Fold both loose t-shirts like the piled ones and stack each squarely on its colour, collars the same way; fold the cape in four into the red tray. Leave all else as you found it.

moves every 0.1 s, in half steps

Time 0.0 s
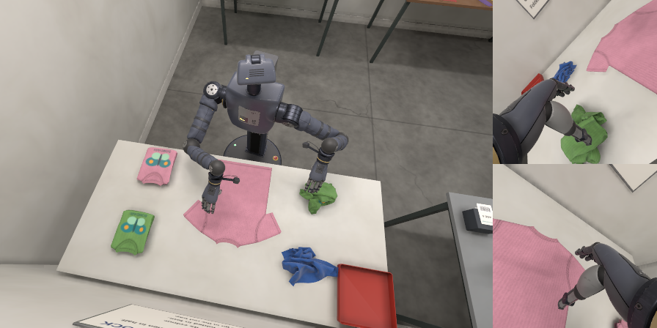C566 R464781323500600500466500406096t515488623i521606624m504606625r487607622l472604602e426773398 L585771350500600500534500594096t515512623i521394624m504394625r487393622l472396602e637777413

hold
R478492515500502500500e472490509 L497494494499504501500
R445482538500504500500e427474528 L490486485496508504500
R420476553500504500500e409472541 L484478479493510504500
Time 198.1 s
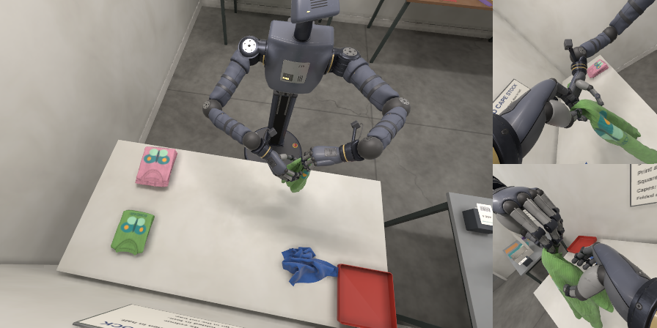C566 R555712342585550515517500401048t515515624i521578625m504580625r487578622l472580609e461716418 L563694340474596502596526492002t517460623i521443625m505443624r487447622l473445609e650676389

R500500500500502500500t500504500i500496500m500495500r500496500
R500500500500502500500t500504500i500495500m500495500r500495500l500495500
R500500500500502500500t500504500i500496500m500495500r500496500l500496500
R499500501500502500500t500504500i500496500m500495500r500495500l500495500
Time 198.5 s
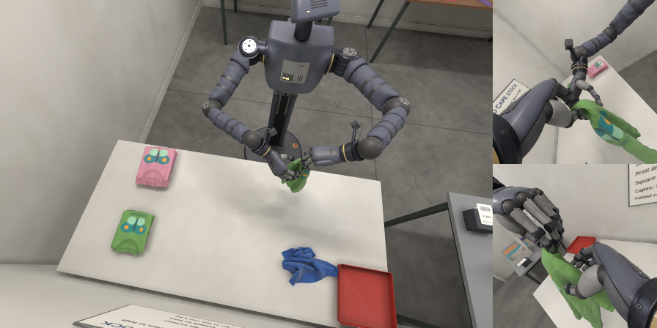C566 R555713342585550513515500401038t515520624i521572625m504574625r487573622l472575609e461716418 L563694340474596502596526492002t517460623i521443625m505443624r487447622l473445609e650676389

R499498501500502500500t500504500i500496500m500495500r500496500l500496500
R500498500500502500500t500504500i500496500m500495500r500495500l500495500
R500500500500504500500t500504500i500496500m500495500r500496500l500496500
Rt500504500i500496500m500495500r500495500l500495500
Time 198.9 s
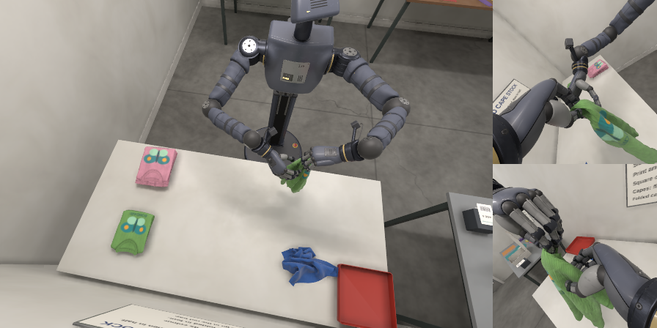C566 R555712342586550512513500401028t515524624i521568625m504568625r487567622l472569609e460716418 L563694340474596502596526492002t517460623i521443625m505443624r487447622l473445609e650676389

R500500503500502500500t500504500i500496500m500495500r500496500l500496500
R500498503500502500500t500504500i500496500m500495500r500495500l500495500
Rt500505500i500496500m500495500r500496500l500496500
R500500500500502500500t500505500i500496500m500495500r500495500l500495500
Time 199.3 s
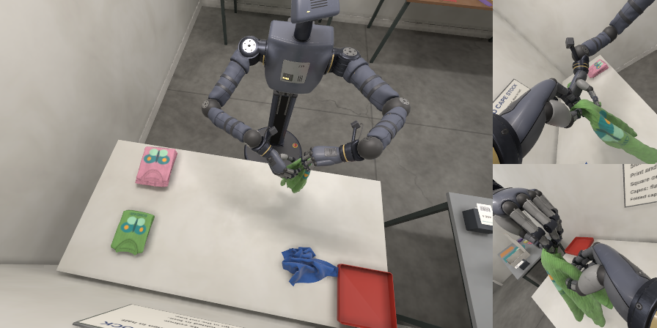C566 R555712343586550510512500401018t516529624i521563625m504562625r487562622l472564609e460716419 L563694340474596502596526492002t517460623i521443625m505443624r487447622l473445609e650676389

Rt499505500i500496500m500495500r500496500
R500500500500502500500t499505500i500495500m500495500r500494500l500495500
R500500500500504500500t500505500i500495500m500495500r500494500l500495500
Rt500505500i500495500m500495500r500494500l500495500
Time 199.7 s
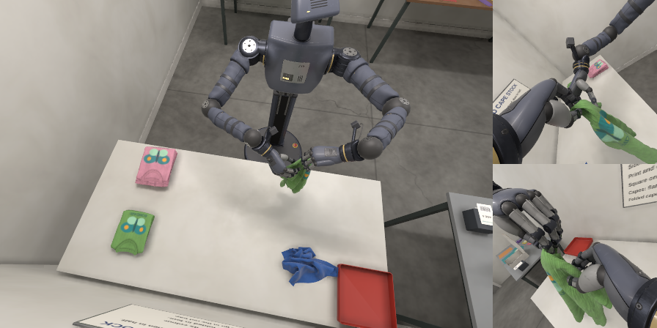C566 R555712342586550509510500400007t515534625i521558625m504556625r487556622l472558609e460716419 L563694340474596502596526492002t517460623i521443625m505443624r487447622l473445609e650676389

R500498503t500505500i500495500m500495500r500494500l501495500
Rt500506500i500494500m500494500r500494500l501495500
Rt500507499i500494499m500494499r500495500l500495500
R500500500i500492498m500493499l500495500
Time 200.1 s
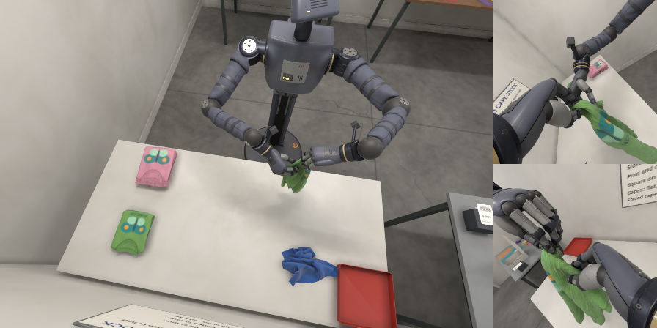C566 R555712343586550508509500400003t515535626i521554627m504553627r487549622l473552609e460716419 L563694340474596502596526492002t517460623i521443625m505443624r487447622l473445609e650676389

Rt500509497i500495498m500496498
Rt501515495i499493497m500495497
Rt501521493i499490496m501494496
Rt502522493i499489496
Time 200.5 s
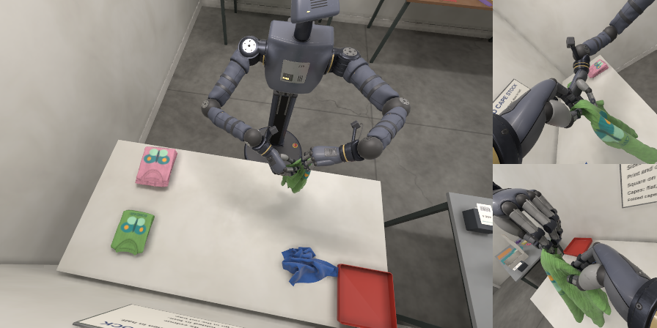C566 R555712342586550508509500400002t515536626i521554626m503552627r487547622l472549609e460716419 L563694340474596502596526492002t517460623i521443625m505443624r487447622l473445609e650676389

hold
Ri498489496
Rt501521493
hold
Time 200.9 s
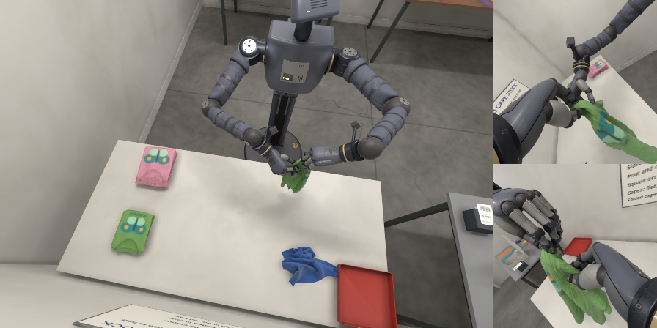C566 R555712342586550508509500400002t515536626i521554626m504553627r487547622l472549609e460716419 L563694340474596502596526492002t517460623i521443625m505443624r487447622l473445609e650676389

hold
hold
hold
hold
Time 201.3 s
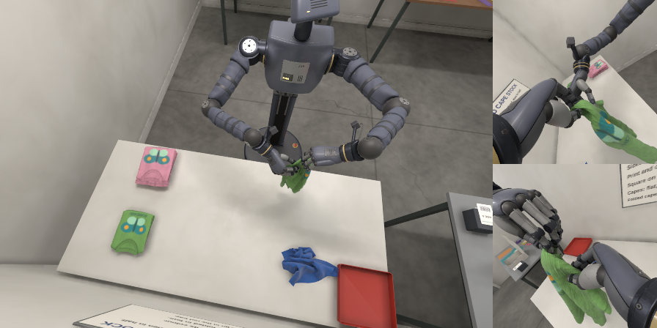C566 R555712342586550508510500400002t515536626i521554626m504553627r487547622l472549609e460716419 L563694340474596502596526492002t517460623i521443625m505443624r487447622l473445609e650676389

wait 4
Lt499494498i500505498m500501500r500499500l500499500
Lt499502501i500500499m500498501r500494500l500494500
L500498500t498507501i500496500m499496501r500492500
Lt499508501m499495501r500493500l500493500
Lt499507501i500496501
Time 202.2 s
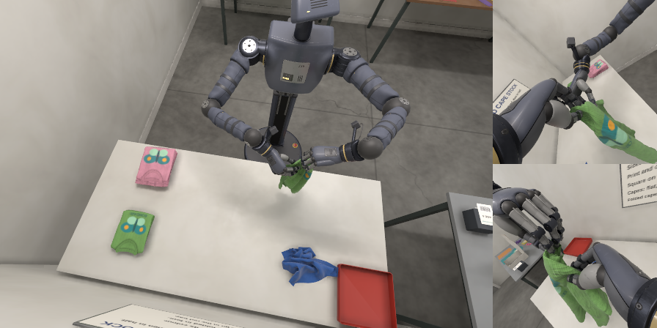C566 R555712342586550508510500400002t515536626i521554626m504553627r487547622l472549609e460716419 L563694340474596502596526492010t515465624i521440625m504440625r487440622l473439609e650676389

Lt500505500i500496500m500496500r500496500l500495500
Lt500503500i500497500
hold
hold
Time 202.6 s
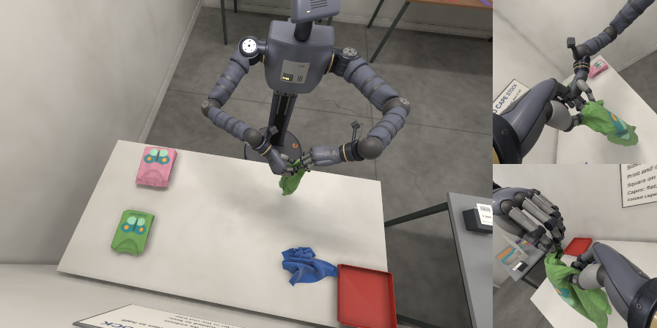C566 R555712342586550508509500400002t515536626i521554626m504553627r487547622l472549609e460716419 L563694340474596502596526492019t515470624i521436625m504436625r487436622l473434609e650676389

Lt500503500i500497500m500498500r500497500l500497500
hold
L500498500t500505500i500496500m500496500r500495500l500495500
hold
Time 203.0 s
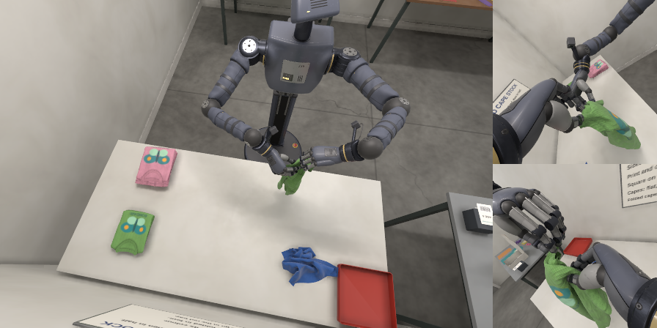C566 R555712342586550508510500400002t515536626i521554626m504553627r487547622l472549609e460716419 L563694340474596502596526492024t515473624i521433625m504434625r487433622l473431609e650676389

hold
hold
hold
hold
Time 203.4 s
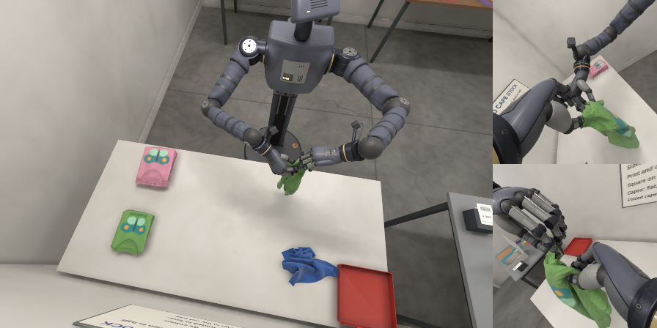C566 R555712342586550508510500400002t515536626i521554626m504553627r487547622l472549609e460716419 L563694340474596502596526492029t515475624i521432625m504431625r487430622l472429609e650676389

L501496501t500501500i500498500m500498500r501499500l500499500
L504476501t500503500i500497500m500497500r501498500l500497500
L507454501t500504500i500495500m500495500r500496500l500496500
L511452500t500504500r500496500l500496500
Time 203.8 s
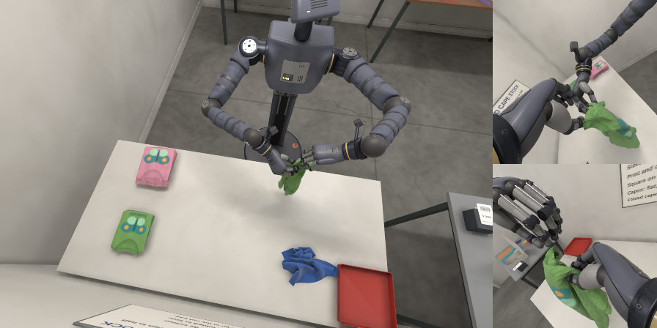C566 R555712342586550508510500400002t515536626i521554626m504553627r487547622l472549609e460716419 L564689340474596502596527492034t515478624i521429625m504429625r488428622l472426609e649674389

L518464498501498499500t500504500i500496500m500496500r500496500l500496500
L524478495507494498500
L532490492513490501500t500503500i500497500m500497500r500497500l500497500e513490507
L544496492516490501500
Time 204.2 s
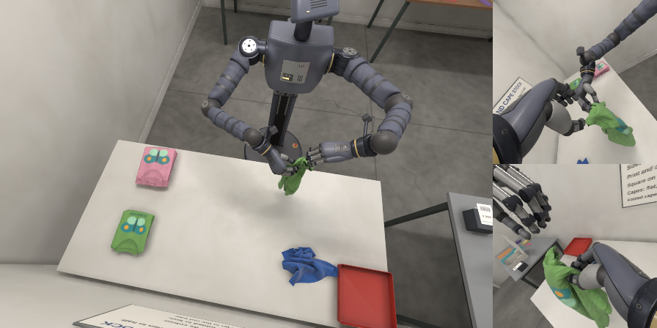C566 R555712342586550508510500400002t515536626i521554626m504553627r487547622l472549609e460716419 L569684339474596506596526497041t515481624i521425625m504425625r488424622l472422609e650671390

L552496491514490500500t500503500i500498500m500498500r500497500l500498500
L559498490514488500500
L560498488514488500500r500499500
L539500493
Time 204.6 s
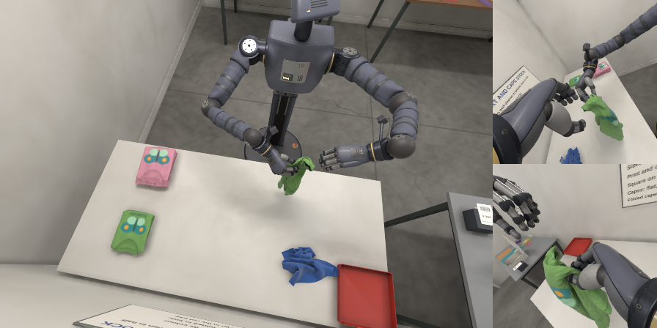C566 R555712342586550508510500400002t515536626i521554626m504553627r487547622l472549609e460716419 L581683337473595514596526508046t515484624i521423625m504423625r488422622l472420610e655672392

L514500497503498500500
hold
hold
hold
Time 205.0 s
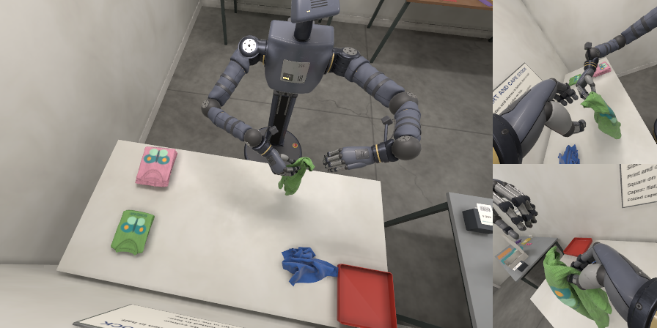C566 R555712342586550508509500400002t515536626i521554626m504553627r487547622l472549609e460716419 L583683336473595515596526510046t515484624i521423625m504423625r488422622l472420610e655672392

hold
hold
hold
hold
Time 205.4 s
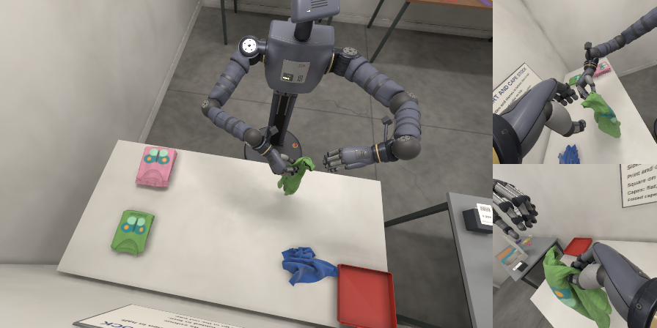C566 R555712342586550508509500400002t515536626i521554626m504553627r487547622l472549609e460716419 L583683336473595515596526510046t515484624i521423625m504423625r488422622l472420610e655672392

R494488500499502507500 L516504498507494501500i500499500m500499500r500499500l500499500
R489476500498504514500 L532508495514488502500t500502500i500498500m500498500l500498500
R486472500496506519500 L544512492517484502500
R486474500498506520500 L542514493517484502500i500498500m500498500r500498500l500498500e520504511
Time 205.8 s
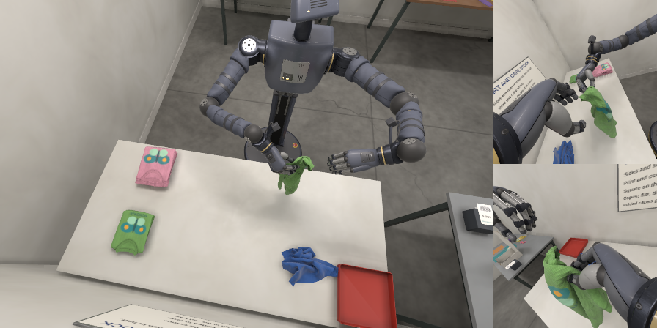C566 R553709342582557505507499400002t515536626i521554626m504553627r487547622l472549609e459711418 L588684336470593520595526519049t514485624i521421625m504421625r488421622l472419610e658674393

R486474500498504520500 L539516493517484502500
R486476500498504520500 L534516493516484504500t501502500i500498500r500498500l500498500
R483478501496506519500 L531520493516484504500m500499500
R484476502498506517500 L531522493517484502500m500499500r500499500
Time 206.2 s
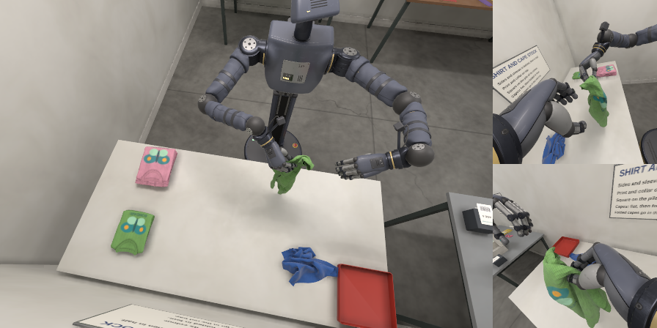C566 R550704342573569501503498400002t515536626i521554626m504553627r487547622l472549609e458704416 L596688334465589528591525533052t515487624i521420625m504420625r488419622l472417610e662676396

R484478502499504518500 L527524495516484501500r500499500
R486480500498504520500 L525524496516484501500t500501500i500499500m500498500r500498500l500499500
R484482502496504519500 L520524497517484502500
R484482502496504519500 L516526498517484502500t500502500i500498500l500498500
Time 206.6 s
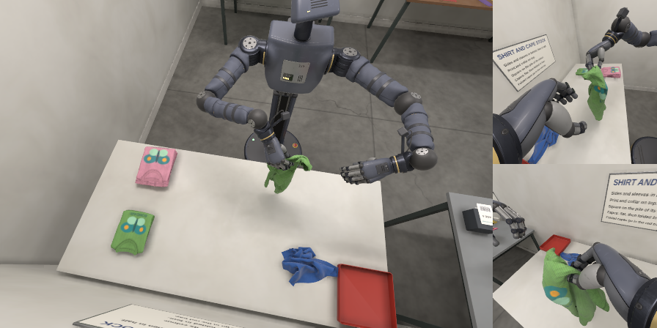C566 R546700342562578497500496400002t515537626i521554626m504553627r487547622l472549609e458697415 L601693333460585534586522547054t515488624i521419625m504418625r488417622l472416610e666679398

R482484502498506517500 L511528497517484502500r500499500
R484486502499506518500 L507528498516484504500t500502500i500498500m500499500r500499500
R484488502499506521500 L506530500514482505500e520514516
R484488502499506521500e503464494 L504530501513480507500t500502500i500498500m500498500r500498500l500499500e526512519
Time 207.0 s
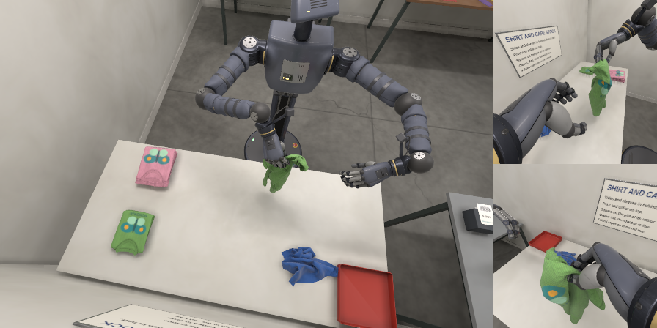C566 R542698342551586494496495400002t515537626i521554626m504554627r487547622l472549609e458691413 L603699333453579539578517560057t515490624i521417625m504417625r488416622l472414610e669682400

R482488502501506520500 L503534500513480510500i500499500e525516523
R480488503502506521500 L501538501512480511500i500499500m500498500r500498500l500498500
R480490503501506523500 L501542501513478510500i500499500
R482488502501506523500 L501542501513478510500t500502500i500498500m500498500r500499500
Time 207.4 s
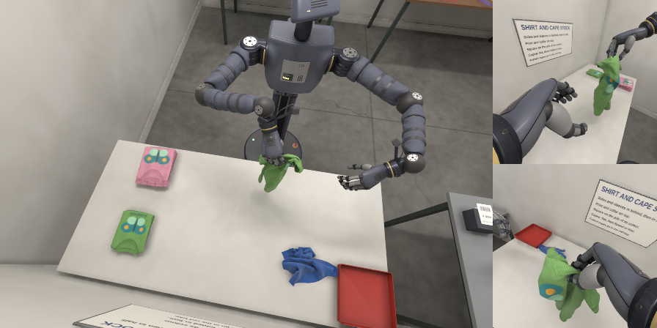C566 R537696343536593492493494400002t515537626i521554626m504554627r487547622l472549609e459684412 L603707333442572538567516573060t515491624i521416625m504415625r487415622l472412609e674686405

R482490502502508521500 L500546503513478510500r500499500
R480490503502508521500 L500548503513480510500r500498500l501499500
R480492503499506521500 L499550501512480508500r500499500
R480492503499506521500 L497552503512478508500t500501500i500499500m501499500r500498500l500499500
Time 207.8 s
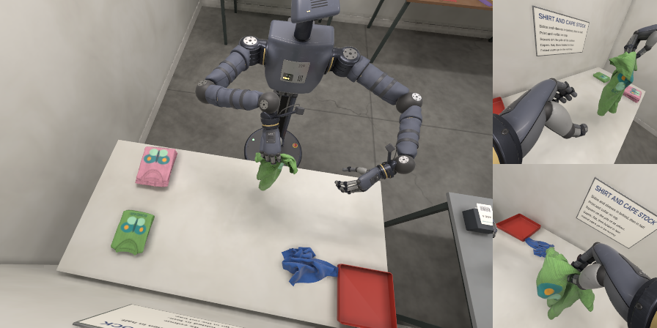C566 R532694343520597491488493401002t514537626i521554626m504554627r487547622l472549609e461679412 L602717333431564534554513583063t515492624i521414625m503414625r487413622l473411609e678691410

R477494504501506523500 L497554503513478510500r500499500l500499500
R477494504502506521500 L497556503513480510500t500502500i500498500m500498500r500498500
R480496503502506521500 L494558503513480510500r500499500e509534520
R480498503501506520500 L494556503512480508500e506538517
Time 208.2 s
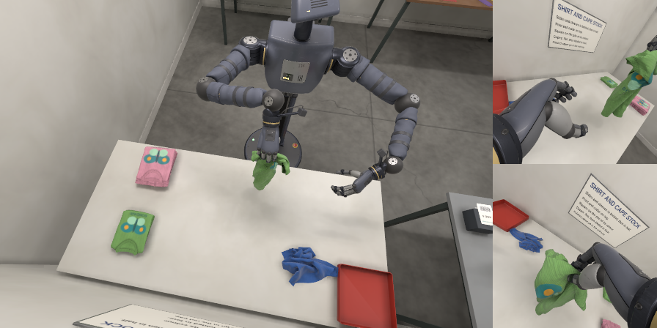C566 R527693344504600491485492401002t514537626i521554626m504554627r487547622l472549609e463674411 L601729334422555529539507592066t515494624i521412625m504412625r487411622l473411609e681697414

R487498502499504513500 L496534502507486504500
hold
L499500501500500500500
R499500501
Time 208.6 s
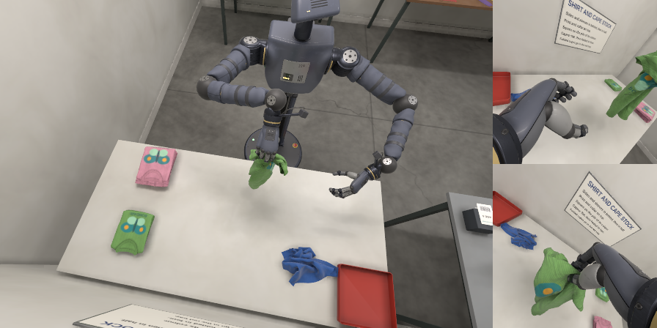C566 R525693344499600491484491402002t514537626i521554626m504554627r487547622l472549609e463673411 L601733334419553526533505594067t515494624i521412625m504412625r487411622l473411609e682700415

hold
hold
hold
hold
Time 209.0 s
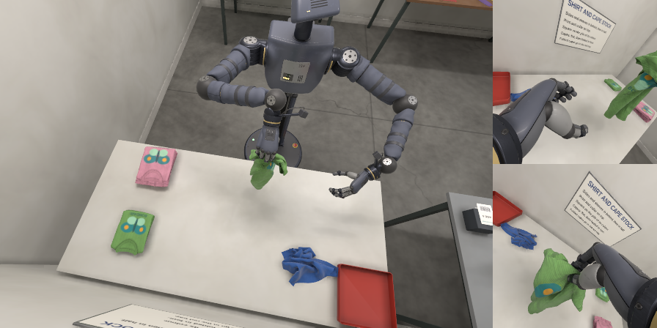C566 R525693344499600491484491402002t514537626i521554626m504554627r487547622l472549609e463673411 L601733334419553526533505594067t515494624i521412625m504412625r487411622l473411609e682700415

R501500501
hold
hold
hold
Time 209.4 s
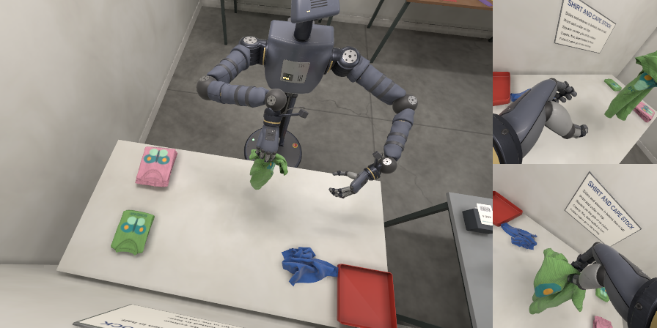C566 R526693344499600491484491402002t514537626i521554626m504554627r487547622l472549609e463673411 L600733334419553526533505594067t515494624i521412625m504412625r487411622l473411609e681700415

hold
hold
hold
hold
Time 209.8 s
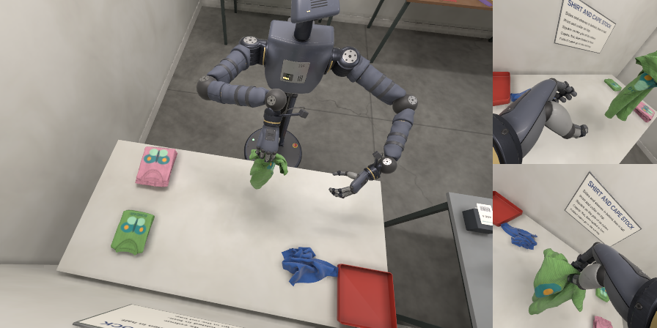C566 R526693344499600491484491402002t514537626i521554626m504554627r487547622l472549609e463673411 L600733334419553526533505594067t515494624i521412625m504412625r487411622l473411609e681700415

hold
hold
hold
hold
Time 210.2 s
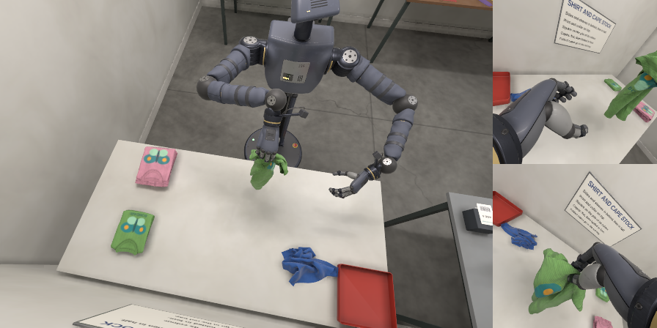C566 R526693344499600491484491402002t514537626i521554626m504554627r487547622l472549609e463673411 L600733334419553526533505594067t515494624i521412625m504412625r487411622l473411609e681700415

hold
hold
hold
hold
R504500501500488500500 L497498500501500501500
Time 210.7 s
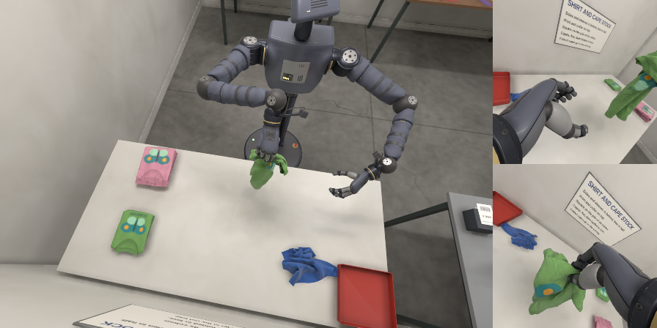C566 R526693344499600491484491402002t514537626i521554626m504554627r487547622l472549609e463673411 L600733334419553526533505594067t515494624i521412625m504412625r487411622l473411609e681700415

R510502501500476500500 L496496502
R511504502499472499500 L494496503502500504500
R511504502499472499500 L496496502
R513504501499472499500 L496496502501502501500
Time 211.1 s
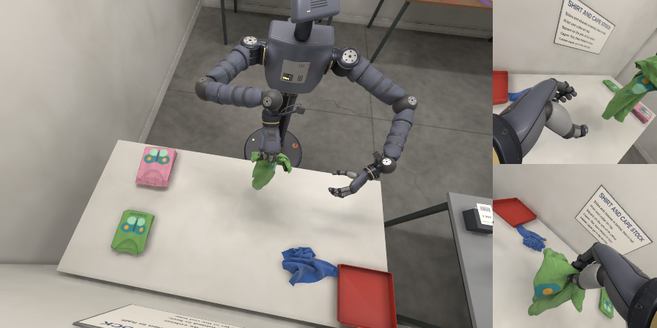C566 R528694344501600490503490401002t515537626i521554626m504554627r487547622l472549609e461675412 L600733334418551526533505594067t515494624i521412625m504412625r487411622l473411609e681701415

R513504501499470499500e487508507 L497494503501502501500i500501500m500501500r500501500
R511504500499470499500 L497496503503500503500
R510502501499472499500 L497496503503500503500
R511504502499472499500 L494496503e497512500
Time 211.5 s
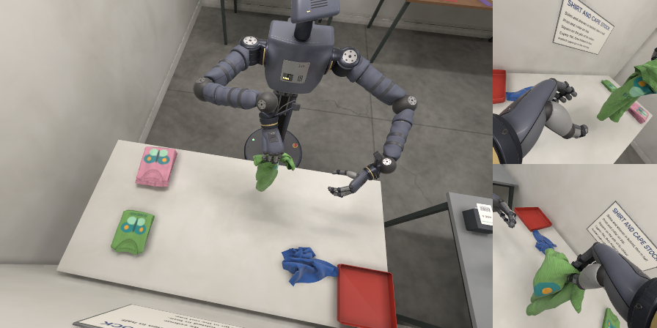C566 R531695344504599490524489404002t515537626i521554626m504554627r487547622l472549609e459678413 L599732334418549528534504594066t515494624i521413625m504413625r487412622l473411609e681700415

R513504501499472499500 L494496503500502503500t500499500
R513504501499470499500 L496496502502500504500
R513504501499470499500 L499494501503500503500
R513504501500472497500 L497496503
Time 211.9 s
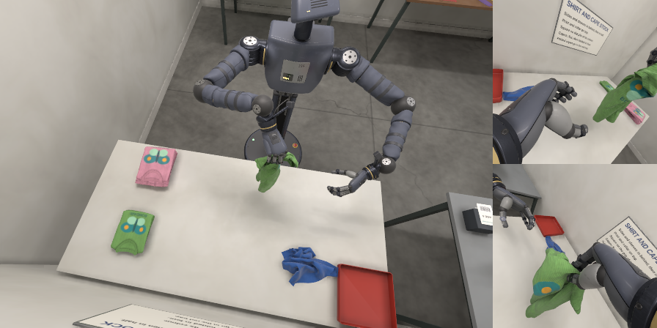C566 R534696344507599490545488411002t516537626i521554626m504554627r487547622l472549609e458681413 L598731335417547529534503594066t515494624i521413625m504413625r487412622l473411609e681702415

R513504501500472497500 L496496502501502501500
R513504501499470499500 L494496503502502504500
R511504500499470499500 L496494502
R513504501499472499500 L497496503501500501500
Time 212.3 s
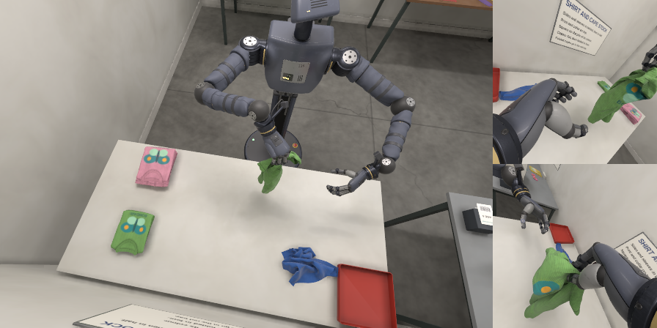C566 R537697344510599491563487423002t516537626i521554627m504554627r487547622l472549609e459684413 L597730335416545530535503594066t515494624i521413625m504413625r487412622l473411609e681703415

R513502501499472499500 L496494502503500503500i500501500r500501500
R513504501499472499500 L494496503
R513504501499472499500 L494496503501500501500
R513504501499470499500 L497496503503500503500e499510501
